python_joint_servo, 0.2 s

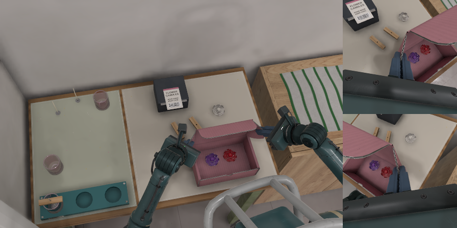R joints 18 48 -18 118 60 -69 -8, 481 -213 164, 51 45 -74, 67 -74 1, 2. L joints 23 12 -29 117 27 -87 -1, 479 35 164, 50 -45 -74, -68 -74 -1, 2. Torso joints 461. Base. Camera -2 217 1353, 45 -11 -89, -19 -98 2
right.servo_j([0.307, 0.831, -0.310, 2.056, 1.051, -1.206, -0.138])
right.gripper.move(0.002)
left.servo_j([0.400, 0.205, -0.501, 2.037, 0.480, -1.511, -0.022])
left.gripper.move(0.002)
torso.move(0.461)
base.move(0.000, 0.000, 0.000)

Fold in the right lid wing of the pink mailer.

right.servo_j([0.279, 0.779, -0.340, 2.155, 0.804, -1.263, 0.149])
right.gripper.move(0.000)
left.servo_j([0.365, 0.130, -0.570, 2.074, 0.231, -1.559, 0.183])
left.gripper.move(0.000)
